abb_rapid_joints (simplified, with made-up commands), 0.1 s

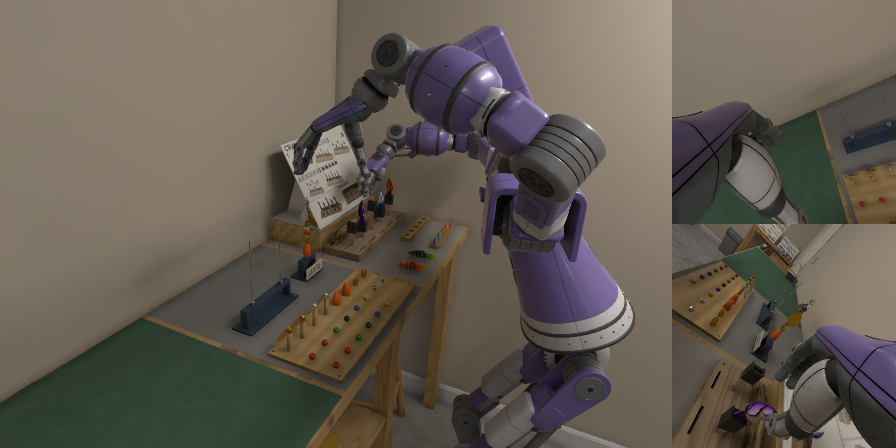R joints 130 86 -106 84 138 -66 -82, 470 -411 184, 23 15 -96, 38 90 23, 38, tips 15 20 125, 24 73 126, 6 73 126, -10 40 66. L joints 23 126 36 101 116 -77 31, 433 299 463, 0 0 -100, -100 0 0, 96, tips 15 12 123, 21 -106 124, 4 -106 125, -13 -107 122. Torso joints 444. Base. Camera 249 1140 711, 19 -90 -38, -98 -22 3
T_ROB_R: MoveAbsJ [129.9,85.8,-106.3,84.4,138.1,-66.2,-81.6], v10, fine, tool0;
T_ROB_R: g_MoveTo 38.5;
T_ROB_R: Set_thumb [15.1,19.9,124.9];
T_ROB_R: Set_index [23.6,73.5,125.6];
T_ROB_R: Set_middle [6.0,73.2,125.8];
T_ROB_R: Set_ring [-9.7,40.4,65.9];
T_ROB_L: MoveAbsJ [22.7,126.0,35.8,101.2,115.6,-76.7,30.6], v10, fine, tool0;
T_ROB_L: g_MoveTo 96.0;
T_ROB_L: Set_thumb [15.0,12.0,123.1];
T_ROB_L: Set_index [21.1,-105.7,124.2];
T_ROB_L: Set_middle [4.0,-106.2,125.3];
T_ROB_L: Set_ring [-12.6,-106.9,121.5];
Set_torso [443.9];
Set_base [0.0,0.0,0.0];

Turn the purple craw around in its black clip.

T_ROB_R: MoveAbsJ [123.0,76.5,-108.0,67.5,151.9,-78.6,-94.0], v800, fine, tool0;
T_ROB_R: g_MoveTo 38.4;
T_ROB_R: Set_thumb [15.2,19.7,124.9];
T_ROB_R: Set_ring [-9.8,40.4,66.0];
T_ROB_L: MoveAbsJ [22.7,126.0,35.8,101.2,115.6,-76.8,30.5], v10, fine, tool0;
